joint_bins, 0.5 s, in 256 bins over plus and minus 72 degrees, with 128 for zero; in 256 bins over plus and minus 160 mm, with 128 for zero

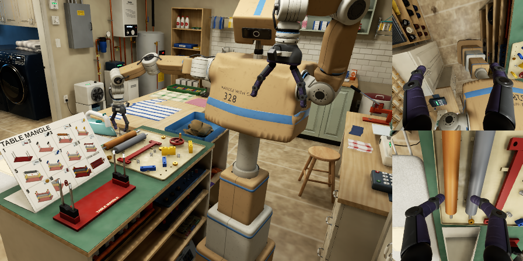R joints 99 87 -132 52 -64 20 -41, 174 -730 110, 0 1 -100, -17 98 1, 51, tips 0 -34 146, 0 34 146. L joints 165 10 -142 91 -69 72 -122, 339 230 521, 0 0 -100, 0 -100 0, 126, tips 0 75 146, 0 -74 147. Torso joints 685. Base. Camera 1100 520 725, -74 -56 -38, -62 79 4

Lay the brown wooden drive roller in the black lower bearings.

84 120 146 111 149 148 134 104 128 128 128 128 128 128 128 128 128 129 128 128 128 255 128 128 128 128 128 128 129 128 128 128
